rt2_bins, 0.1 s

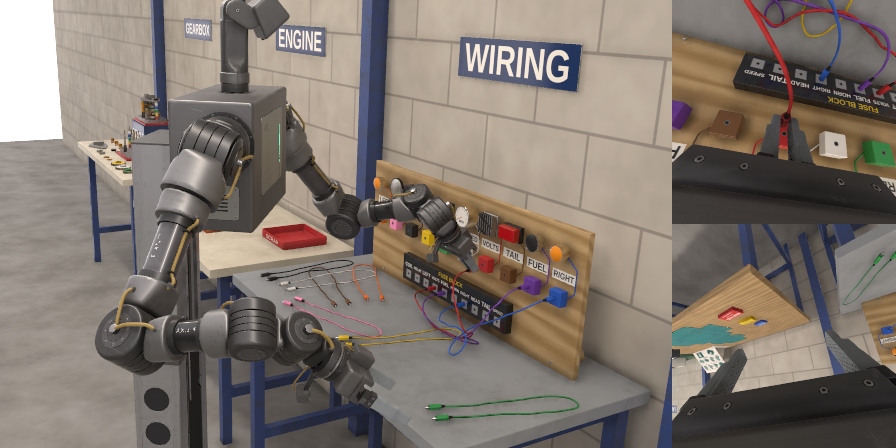R 448 -474 233, 80 22 -57, -27 96 0, 110. L 615 348 205, 52 37 -77, -58 81 0, 12. Base. Camera 479 -1631 865, -12 96 -27, 99 13 3

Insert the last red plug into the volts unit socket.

0 128 128 128 128 128 128 0 129 130 129 128 128 128 255 128 128 128
